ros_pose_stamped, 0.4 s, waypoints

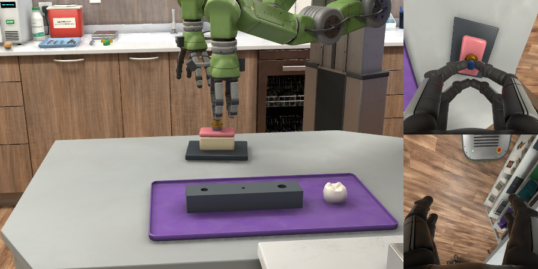R 357 -152 108, 0 0 -100, 0 100 0, 126, tips 18 -74 147, 18 74 147, -18 74 147, -18 -74 147. L 466 228 103, 0 0 -100, -35 -94 0, 10, tips 18 13 146, 18 -13 146, -18 -5 143, -18 6 143. Base. Camera 1073 1292 449, -43 -85 -31, -89 46 -1
right_pose: {position: {x: 0.3573, y: -0.1524, z: 0.1077}, orientation: {x: 0.000, y: -1.000, z: 0.000, w: 0.001}}
right_gripper: {position: 0.1261}
right_thumb: {thumb_x: 0.0184, thumb_y: -0.0738, thumb_z: 0.1467}
right_index: {index_x: 0.0184, index_y: 0.0736, index_z: 0.1467}
right_middle: {middle_x: -0.0184, middle_y: 0.0736, middle_z: 0.1467}
right_ring: {ring_x: -0.0184, ring_y: -0.0736, ring_z: 0.1467}
left_pose: {position: {x: 0.4659, y: 0.2281, z: 0.1028}, orientation: {x: 0.984, y: -0.177, z: -0.001, w: 0.002}}
left_gripper: {position: 0.0096}
left_thumb: {thumb_x: 0.0180, thumb_y: 0.0130, thumb_z: 0.1462}
left_index: {index_x: 0.0184, index_y: -0.0126, index_z: 0.1462}
left_middle: {middle_x: -0.0184, middle_y: -0.0051, middle_z: 0.1433}
left_ring: {ring_x: -0.0184, ring_y: 0.0056, ring_z: 0.1432}
base: {forward: 0.0000, left: 0.0000, turn_left: 0.000}

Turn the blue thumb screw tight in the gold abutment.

right_pose: {position: {x: 0.3573, y: -0.1524, z: 0.1077}, orientation: {x: 0.000, y: -1.000, z: 0.000, w: 0.002}}
left_pose: {position: {x: 0.4726, y: 0.2367, z: 0.1032}, orientation: {x: 0.880, y: -0.475, z: -0.001, w: 0.003}}
left_gripper: {position: 0.0000}
left_thumb: {thumb_x: 0.0180, thumb_y: -0.0049, thumb_z: 0.1376}
left_index: {index_x: 0.0184, index_y: 0.0131, index_z: 0.1334}
left_middle: {middle_x: -0.0184, middle_y: 0.0123, middle_z: 0.1336}
left_ring: {ring_x: -0.0184, ring_y: -0.0123, ring_z: 0.1342}
base: {forward: 0.0001, left: 0.0000, turn_left: 0.000}
